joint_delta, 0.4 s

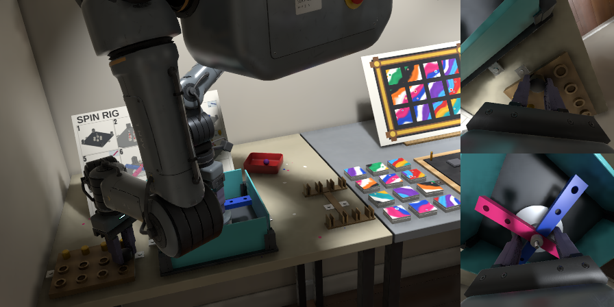R joints 66 1 -117 92 -64 -25 71, 287 27 64, 0 0 -100, -95 -33 0, 64. L joints -17 0 2 102 -12 -85 30, 329 243 20, 0 0 -100, -34 94 0, 31. Torso joints 587. Base. Camera -540 500 645, 75 -51 -42, -60 -79 -11

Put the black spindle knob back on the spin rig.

R504503504508494501505512 L499498501508499492499470
